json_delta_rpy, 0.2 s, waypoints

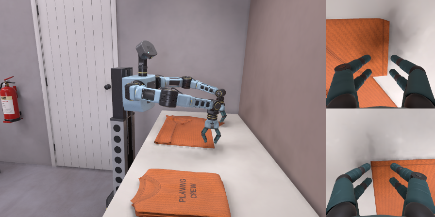R 549 -160 49, 0 0 -100, -100 -6 0, 42, tips 19 -29 131, 19 29 131, -19 29 131, -19 -29 131. L 598 293 49, 0 0 -100, 90 -44 0, 42, tips 18 29 131, 19 -29 131, -19 -29 131, -19 29 131. Base. Camera 552 -1387 544, -24 94 -24, 97 25 1

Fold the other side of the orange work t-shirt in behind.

{"right": {"position": {"x": -5.0, "y": 9.7, "z": -6.6}, "rotation": {"roll": 0.2, "pitch": -0.4, "yaw": 1.5}, "grip": 0.38, "thumb": {"thumb_x": 0.0, "thumb_y": -0.2, "thumb_z": 0.0}, "middle": {"middle_x": 0.0, "middle_y": 0.2, "middle_z": 0.0}, "ring": {"ring_x": 0.0, "ring_y": 0.4, "ring_z": 0.0}}, "left": {"position": {"x": 1.9, "y": 26.9, "z": -5.9}, "rotation": {"roll": 0.2, "pitch": -0.3, "yaw": 0.8}, "grip": 0.38, "thumb": {"thumb_x": 0.0, "thumb_y": 0.2, "thumb_z": 0.0}, "index": {"index_x": 0.0, "index_y": 0.4, "index_z": 0.0}, "middle": {"middle_x": 0.0, "middle_y": 0.4, "middle_z": 0.0}}, "base": {"forward": -0.2, "left": -0.1, "turn_left": 0.0}}
